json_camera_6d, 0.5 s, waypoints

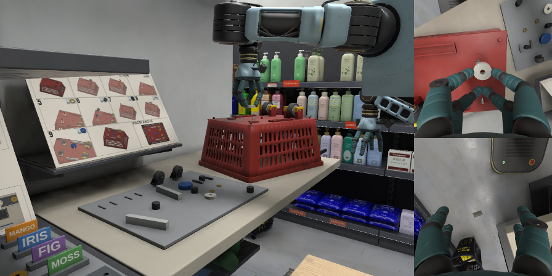R 651 48 1241, 1 99 17, -85 9 -51, 112, tips 19 -66 131, 19 66 131, -19 66 131, -19 -66 131. L 140 -122 1061, 0 99 15, -87 7 -48, 28, tips 19 21 131, 19 -23 131, -19 -7 131, -19 5 130. Base. Camera 303, 0 -99 -17
{"right": {"position": [0.651, 0.048, 1.241], "rotation": [0.522, 0.138, -0.841, -0.853, 0.091, -0.514], "gripper": 0.112, "thumb": [0.019, -0.066, 0.131], "index": [0.019, 0.066, 0.131], "middle": [-0.019, 0.066, 0.131], "ring": [-0.019, -0.066, 0.131]}, "left": {"position": [0.140, -0.122, 1.061], "rotation": [0.485, 0.134, -0.864, -0.874, 0.072, -0.480], "gripper": 0.028, "thumb": [0.019, 0.021, 0.131], "index": [0.019, -0.023, 0.131], "middle": [-0.019, -0.007, 0.131], "ring": [-0.019, 0.005, 0.130]}, "base": [0.000, 0.000, 0.000]}

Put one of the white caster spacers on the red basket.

{"right": {"position": [0.650, 0.048, 1.240], "rotation": [0.522, 0.138, -0.841, -0.853, 0.089, -0.515], "gripper": 0.112, "thumb": [0.019, -0.066, 0.131], "index": [0.019, 0.066, 0.131], "middle": [-0.019, 0.066, 0.131], "ring": [-0.019, -0.066, 0.131]}, "left": {"position": [0.147, -0.123, 1.074], "rotation": [0.483, 0.142, -0.864, -0.876, 0.076, -0.477], "gripper": 0.013, "thumb": [0.019, 0.017, 0.130], "index": [0.019, -0.015, 0.129], "middle": [-0.019, -0.002, 0.128], "ring": [-0.019, 0.002, 0.128]}, "base": [0.000, 0.000, 0.000]}
